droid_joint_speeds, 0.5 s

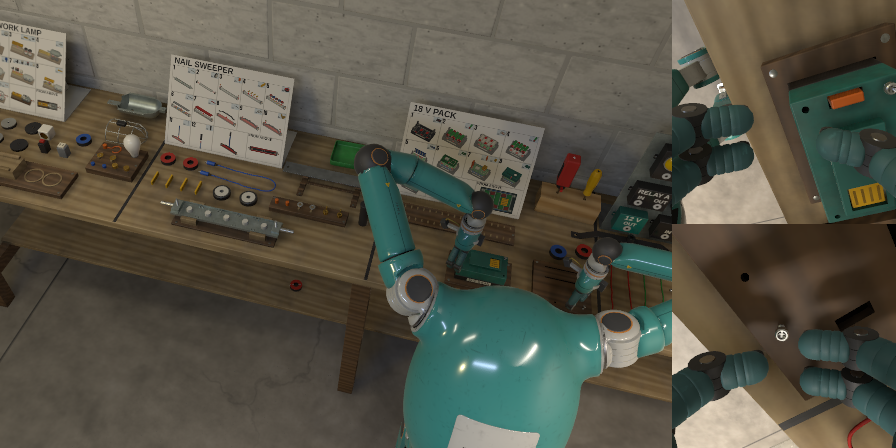R joints 97 88 -80 141 -88 77 -74, 331 -237 43, 0 0 -100, 85 -52 0, 16, tips 0 -17 129, 12 16 131, -12 16 130. L joints 132 63 -99 132 -72 69 68, 337 106 108, 0 0 -100, 93 -37 0, 33, tips 0 26 129, 12 -24 131, -12 -24 131. Torso joints 438. Base. Camera -786 299 1485, 64 10 -76, 22 -97 6

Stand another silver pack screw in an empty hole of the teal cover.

[-0.12, -0.06, -0.05, 0.00, -0.17, -0.06, 0.05, 0.87, 0.000, 0.000, 0.000, 0.000, 0.000, 0.000, 0.000, 0.000, 0.000, 0.00, 0.00, 0.00, 0.00, 0.00, 0.00, 0.00, 0.73, 0.000, 0.000, 0.000, 0.000, 0.000, 0.000, 0.000, 0.000, 0.000, 0.000, 0.000, 0.000, 0.000]
